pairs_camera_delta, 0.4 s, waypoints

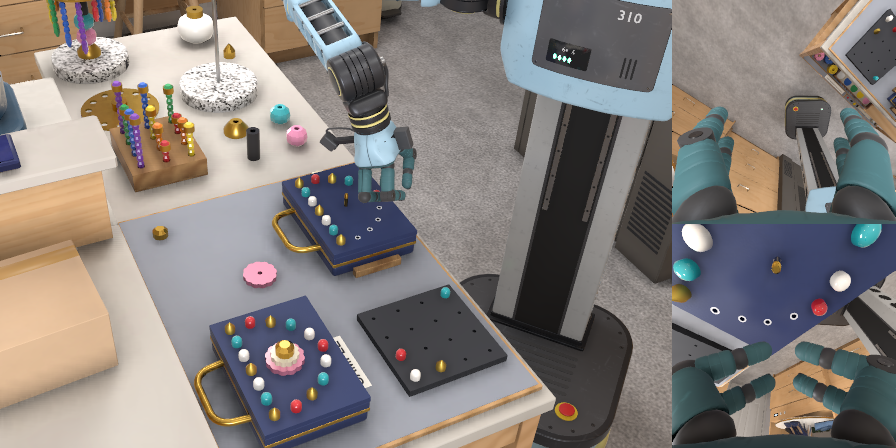R 93 -39 1349, 29 80 52, 34 -59 73, 19, tips 19 -18 108, 19 17 107, -19 17 109, -19 -16 108. L 474 -55 994, -3 77 64, -90 -29 31, 112, tips 19 66 131, 19 -66 131, -19 -66 131, -19 66 131. Base. Camera 920, 3 -77 -64

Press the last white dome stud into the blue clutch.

R: position x=+4 y=+49 z=-62 rotation rx=-1.0 ry=+15.3 rz=+13.0 grip=+4 thumb thumb_x=+0 thumb_y=-1 thumb_z=+1 index index_x=+0 index_y=+2 index_z=+2 middle middle_x=+0 middle_y=+2 middle_z=+0 ring ring_x=+0 ring_y=-3 ring_z=+1 | L: position x=+0 y=+0 z=+0 rotation rx=+0.1 ry=+0.0 rz=+0.0 | base forward=+0 left=+0 turn_left=+0.0
